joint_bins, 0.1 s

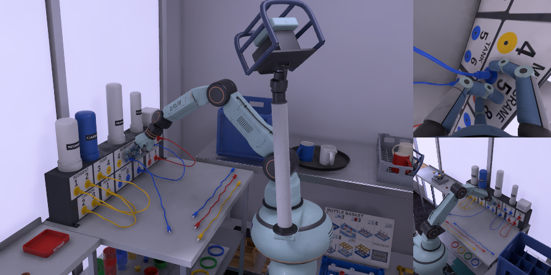R joints 9 34 84 38 26 -35, 694 -39 140, 57 18 -80, 82 -11 55, 39, tips 0 28 102, 26 7 143, -27 7 143. Torso joints 286. Base. Camera -283 1545 889, 33 -88 -33, -93 -36 2

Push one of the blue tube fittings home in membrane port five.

128 125 141 176 118 80 65 128 128 128 127 129 129 129 129 129 128 128 128 128
